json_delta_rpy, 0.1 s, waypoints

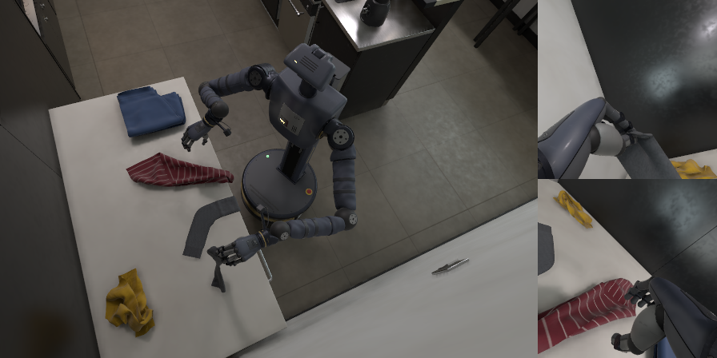R 452 -258 963, 16 -7 -98, 96 -24 17, 61, tips 15 9 124, 21 85 126, 4 85 125, -13 86 122, -28 88 109. L 736 200 1132, 72 -42 -55, -60 3 -80, 0, tips 17 -40 125, 21 -53 126, 8 -49 125, -13 -47 121, -27 -49 109. Base. Camera 874 382 2252, -38 -20 -90, -67 74 11

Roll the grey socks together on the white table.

{"right": {"position": {"x": 0.0, "y": 0.0, "z": -0.2}, "rotation": {"roll": 0.5, "pitch": 0.2, "yaw": -0.1}, "thumb": {"thumb_x": 0.0, "thumb_y": 0.1, "thumb_z": 0.0}, "index": {"index_x": 0.0, "index_y": -0.2, "index_z": 0.0}, "middle": {"middle_x": 0.0, "middle_y": -0.2, "middle_z": 0.0}, "ring": {"ring_x": 0.0, "ring_y": 1.1, "ring_z": -0.1}, "little": {"little_x": 0.0, "little_y": -0.5, "little_z": -0.2}}, "left": {"position": {"x": 17.9, "y": -5.0, "z": 28.5}, "rotation": {"roll": 0.0, "pitch": 1.5, "yaw": 0.0}, "grip": 0.01, "thumb": {"thumb_x": 4.2, "thumb_y": -44.0, "thumb_z": -27.3}, "index": {"index_x": -2.4, "index_y": 26.6, "index_z": -13.8}, "middle": {"middle_x": -2.8, "middle_y": 10.0, "middle_z": -5.7}, "little": {"little_x": -0.1, "little_y": -0.9, "little_z": 0.0}}}
